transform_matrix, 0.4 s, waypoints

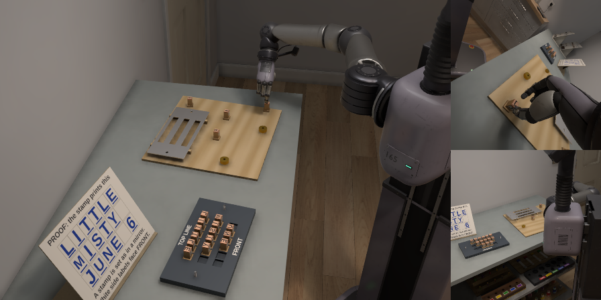R -17 -566 58, 0 0 -100, 79 62 1, 11, tips 12 22 104, 13 56 105, 5 37 62, -8 34 55. Base. Camera 1001 448 935, -51 -61 -61, -77 64 0
matrix: -0.619 0.786 0.005 -0.017 0.786 0.619 0.003 -0.566 0.000 0.006 -1.000 0.058; gripper: 0.011; thumb: 0.012 0.022 0.104; index: 0.013 0.056 0.105; middle: 0.005 0.037 0.062; ring: -0.008 0.034 0.055
base: 0.000 0.000 0.000

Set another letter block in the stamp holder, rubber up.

matrix: -0.619 0.786 0.005 -0.016 0.786 0.619 0.003 -0.566 0.000 0.006 -1.000 0.037; gripper: 0.012
